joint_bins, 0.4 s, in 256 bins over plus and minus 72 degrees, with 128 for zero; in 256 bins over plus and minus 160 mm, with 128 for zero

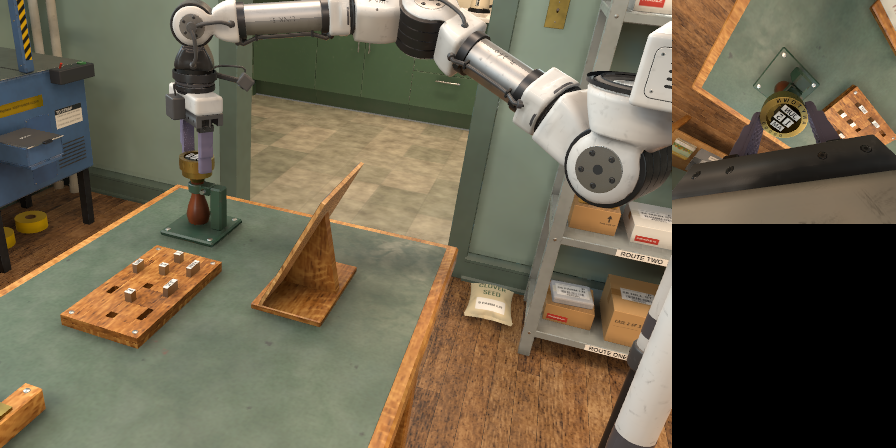R joints 16 113 -111 64 -60 82 152, 865 152 133, 1 1 -100, -93 36 0, 58. Torso joints 674. Base. Camera 169 831 497, 46 -77 -44, -83 -55 8

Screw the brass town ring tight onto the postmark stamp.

128 129 127 130 128 127 137 113 128 128 128 128
